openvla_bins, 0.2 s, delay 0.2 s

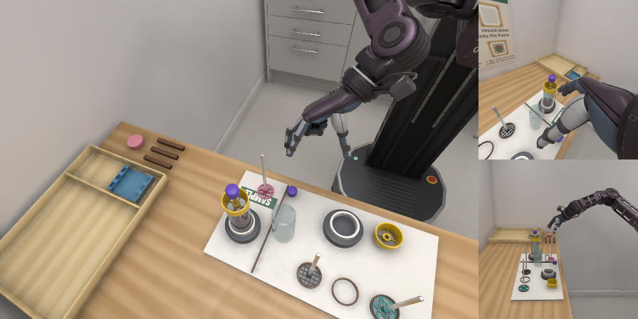R 142 -14 478, 3 88 47, -98 -8 20, 81, tips 13 -11 103, 20 89 104, 5 90 105, -8 34 56, -18 33 50. Base. Camera 677, -12 -56 -82

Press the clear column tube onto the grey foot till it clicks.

114 148 148 128 128 128 250 128 126 127 128 129 128 128 129 128 128 128 128 128 128 127 128 128 128
